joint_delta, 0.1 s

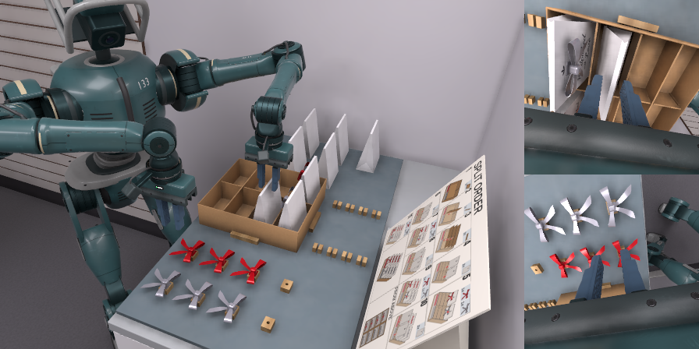R joints 112 21 -105 87 -69 84 -57, 478 -58 189, -1 1 -100, -87 -50 0, 24. L joints 112 48 -109 104 -77 85 -8, 455 224 157, 0 0 -100, -87 -49 0, 25. Torso joints 338. Base. Camera 1148 -334 778, -66 51 -55, 61 80 1

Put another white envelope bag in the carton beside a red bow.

L518512509494512527485500 B500500500
